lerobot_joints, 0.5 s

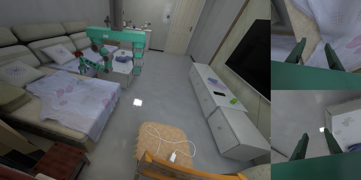R joints -6 -56 66 109 53 -142 72, 319 -215 657, 17 -3 -98, 19 98 0, 50. L joints 78 -50 42 115 41 -116 28, 73 540 550, 8 20 -98, -92 38 0, 60. Torso joints 2. Base. Camera -1172 -230 1334, 78 -2 -63, 5 -100 9
{"right_j1.pos": -6.0, "right_j2.pos": -55.6, "right_j3.pos": 66.2, "right_j4.pos": 109.0, "right_j5.pos": 52.6, "right_j6.pos": -142.2, "right_j7.pos": 71.6, "right_grip.pos": 48, "left_j1.pos": 78.4, "left_j2.pos": -50.0, "left_j3.pos": 41.9, "left_j4.pos": 114.7, "left_j5.pos": 40.9, "left_j6.pos": -115.8, "left_j7.pos": 28.0, "left_grip.pos": 58, "t1.pos": 2.5, "forward.pos": 0.0, "left.pos": 0.0, "turn_left.pos": 0.0}

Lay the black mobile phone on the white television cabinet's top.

{"right_j1.pos": -6.0, "right_j2.pos": -55.6, "right_j3.pos": 66.2, "right_j4.pos": 109.0, "right_j5.pos": 52.6, "right_j6.pos": -142.3, "right_j7.pos": 71.6, "right_grip.pos": 48, "left_j1.pos": 82.4, "left_j2.pos": -32.5, "left_j3.pos": 38.2, "left_j4.pos": 96.0, "left_j5.pos": 38.6, "left_j6.pos": -107.9, "left_j7.pos": 16.8, "left_grip.pos": 58, "t1.pos": 2.5, "forward.pos": 0.1, "left.pos": 0.0, "turn_left.pos": 0.0}
